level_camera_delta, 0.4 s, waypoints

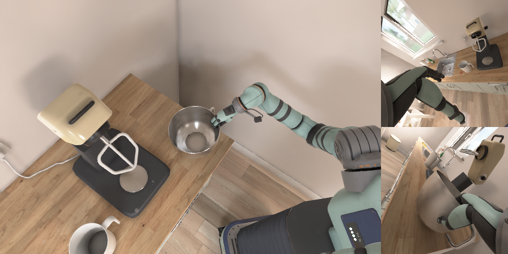R 140 893 459, -22 97 -7, -92 -23 -31, 0, tips 13 37 103, 17 48 102, 4 46 106. L 219 357 -6, 0 100 0, 99 0 16, 81, tips 13 10 103, 18 -89 104, 3 -89 105. Camera 1007, 3 89 45, 100 -3 0

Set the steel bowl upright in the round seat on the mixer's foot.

R494439498501500495500t504529483i500494498m501485491 L499500499500500500500
